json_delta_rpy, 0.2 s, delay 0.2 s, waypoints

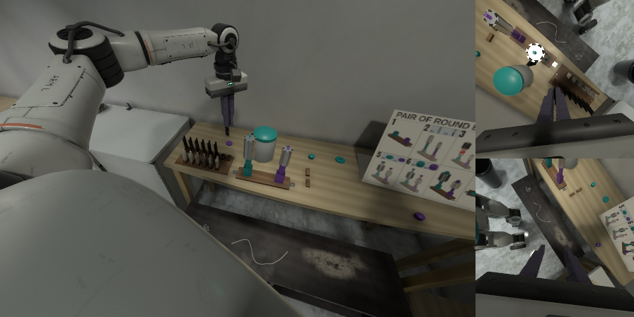R 443 -263 328, 9 28 -96, 95 -32 0, 51. L 529 402 229, 0 0 -100, -93 37 0, 6. Base. Head 38 46. Camera 134 50 577, 55 43 -72, 61 -79 0

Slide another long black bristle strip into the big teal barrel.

{"right": {"position": {"x": -0.5, "y": -0.7, "z": 0.2}, "rotation": {"roll": -0.1, "pitch": 0.0, "yaw": 0.2}}, "left": {"position": {"x": 9.2, "y": -39.6, "z": 65.1}, "rotation": {"roll": -0.3, "pitch": 0.4, "yaw": 39.6}, "grip": 0.00}, "head": {"pan": -0.1, "tilt": 0.0}}
